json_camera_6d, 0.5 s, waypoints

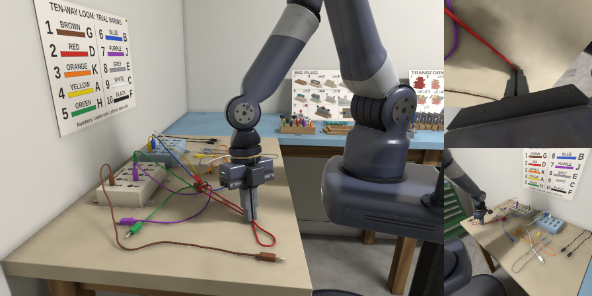R 62 146 609, 9 98 17, 89 -16 43, 3. Base. Camera 349, -1 -95 -32
{"arm": {"position": [0.062, 0.146, 0.609], "rotation": [-0.452, -0.108, 0.885, 0.887, -0.157, 0.434], "gripper": 0.003}, "base": [0.000, 0.000, 0.000]}

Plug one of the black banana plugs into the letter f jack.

{"arm": {"position": [0.062, 0.146, 0.609], "rotation": [-0.452, -0.108, 0.885, 0.887, -0.159, 0.433], "gripper": 0.024}, "base": [0.000, 0.000, 0.000]}
